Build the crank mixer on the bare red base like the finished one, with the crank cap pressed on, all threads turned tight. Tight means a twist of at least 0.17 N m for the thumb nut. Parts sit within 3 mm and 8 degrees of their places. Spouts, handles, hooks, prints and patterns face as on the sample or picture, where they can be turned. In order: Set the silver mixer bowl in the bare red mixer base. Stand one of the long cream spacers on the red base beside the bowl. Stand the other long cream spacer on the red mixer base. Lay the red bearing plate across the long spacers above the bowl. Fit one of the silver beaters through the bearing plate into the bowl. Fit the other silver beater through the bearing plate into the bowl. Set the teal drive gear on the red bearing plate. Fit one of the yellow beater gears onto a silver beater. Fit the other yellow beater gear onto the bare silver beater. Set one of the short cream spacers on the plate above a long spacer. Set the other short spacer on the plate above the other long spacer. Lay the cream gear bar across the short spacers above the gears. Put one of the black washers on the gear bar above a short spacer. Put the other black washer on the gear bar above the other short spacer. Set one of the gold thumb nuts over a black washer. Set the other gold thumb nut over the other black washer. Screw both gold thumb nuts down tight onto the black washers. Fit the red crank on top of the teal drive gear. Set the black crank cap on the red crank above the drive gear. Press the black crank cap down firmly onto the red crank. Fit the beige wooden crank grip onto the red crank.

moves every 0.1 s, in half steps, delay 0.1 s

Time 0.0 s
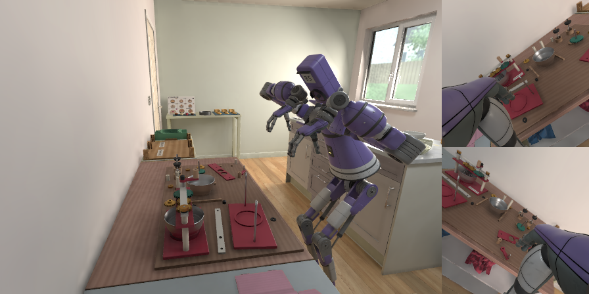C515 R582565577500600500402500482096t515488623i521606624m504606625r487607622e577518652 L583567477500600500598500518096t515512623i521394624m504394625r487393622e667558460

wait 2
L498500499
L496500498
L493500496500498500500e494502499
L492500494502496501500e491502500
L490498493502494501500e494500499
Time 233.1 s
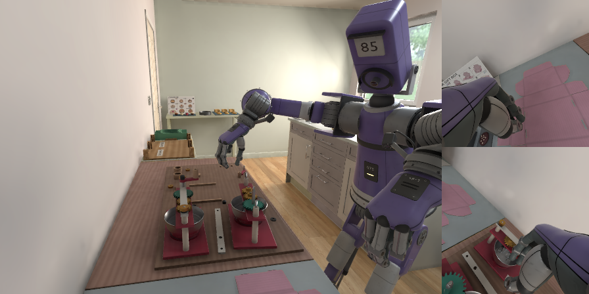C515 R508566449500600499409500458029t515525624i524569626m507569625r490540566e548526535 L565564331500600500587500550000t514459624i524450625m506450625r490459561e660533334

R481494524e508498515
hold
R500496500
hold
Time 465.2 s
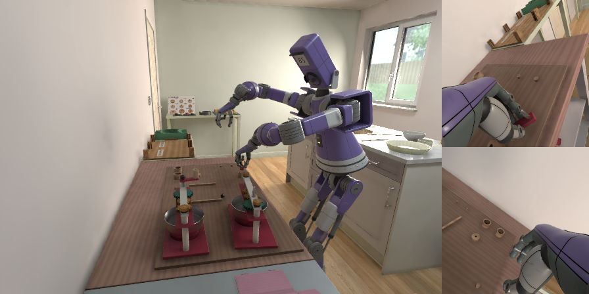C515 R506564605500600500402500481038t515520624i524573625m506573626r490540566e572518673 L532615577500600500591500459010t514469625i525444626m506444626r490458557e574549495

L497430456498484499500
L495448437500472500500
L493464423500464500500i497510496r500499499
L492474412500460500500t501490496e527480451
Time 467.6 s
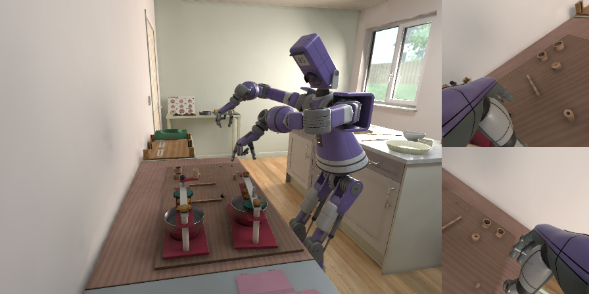C515 R506564605500600500402500481038t515520624i524573625m506573626r490540566e572518673 L529591530500600500597500525070t516511623i516395624m506458577r490460566e589535470

R500504500 L500504500
R498518499501500498500e490542502 L500518500501500498500e499552497
R498538499e480588504 L502538501e498606495
R499558502e476616504 L503556499e497638496
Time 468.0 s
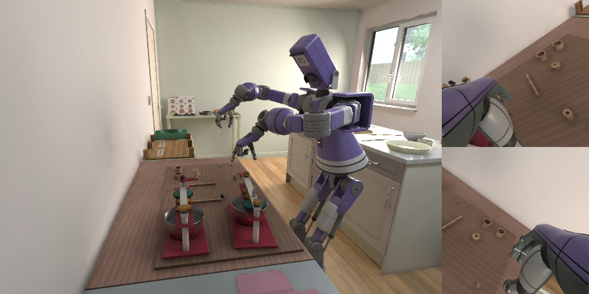C515 R506568604501600500402501481038t515520624i524573625m506573626r490540566e570526673 L529595531501600501597499525072t516512623i516395624m506457574r490460566e589544469

R499558502500500500500e479620501 L500558500500500500500e498642504
R500548500500500500500e483604498 L498548499e498624508
R502542501e484592497 L500542500e497606510
R500538500e487586496 L500538500e497600512
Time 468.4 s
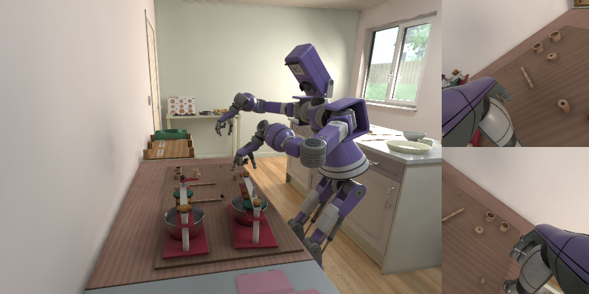C515 R506579605501600500402501482038t515520624i524573625m506573626r490540566e567549673 L529606530501600501597499525072t516512623i516395624m506457574r490460566e589571470

R500534500499500502500e486586493 L500536500e498600517
R500526500e486582488 L498528499499500502500e497598521
R502512501e485568486 Le497580525
Re490540488 L500500500499500502500e499548520
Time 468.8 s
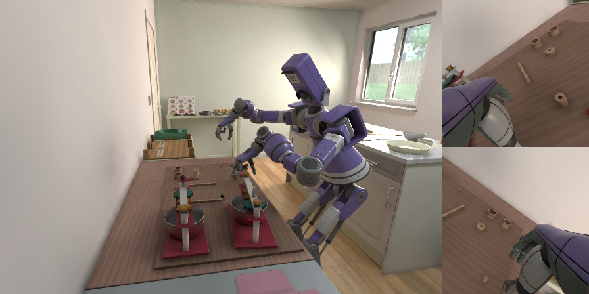C515 R506585605501600500402501482038t515520624i524573625m506573626r490540566e564565671 L529612530500600501597500525072t516512623i516395624m506457574r490460566e588590474

R501496498
hold
hold
hold
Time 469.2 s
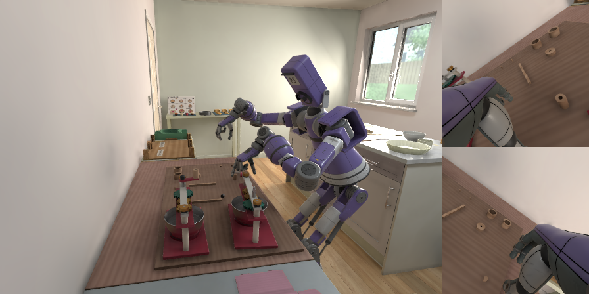C515 R506584605500600500402500482038t515520624i524573625m506573626r490540566e563567670 L529611530499600501597500525072t516512623i516395624m506457574r490460566e588592475

L499502506501508498500t499493502i499509502
L500500513504520495500t499491502i499511502
L499498520505530494500t500492501
L497498523508534493500t500496500i500503500
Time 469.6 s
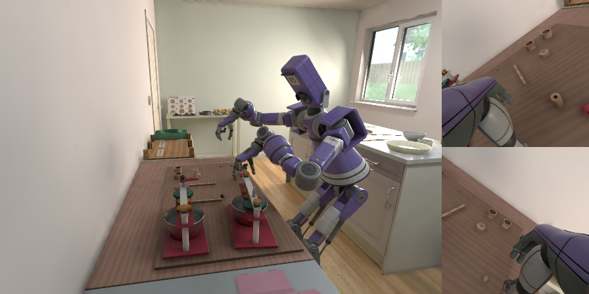C515 R506584605501600500402501482038t515520624i524573625m506573626r490540566e563567670 L529611533502600502599497513058t515504625i515405626m506457574r490460566e588592475

L498498526508538493500t500497500
L498500526508538493500t500497501i501505501m500500499
L498498526508538493500t500486501i501515501m500500497r500500498
L498498526509538491500t500499500i500501500m500499500r500499500
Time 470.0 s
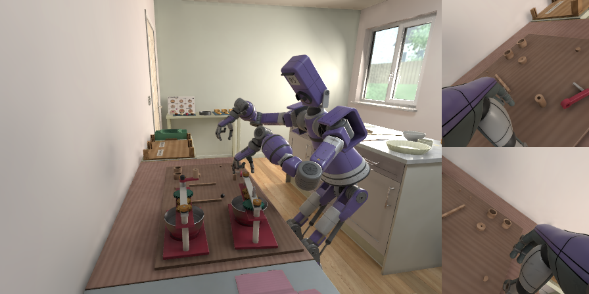C515 R506584605501600500402501482038t515520624i524573625m506573626r490540566e563567670 L529611538509599506599492486049t515498626i515412626m506457573r490460566e588591475

L498498526509538491500t500491500i500508500m500500499r500500499
L498500528509540491500t500507499i500491499m500500502r500500501
L498498528508538493500i500492499
L498498526508538493500t500507499m500500501
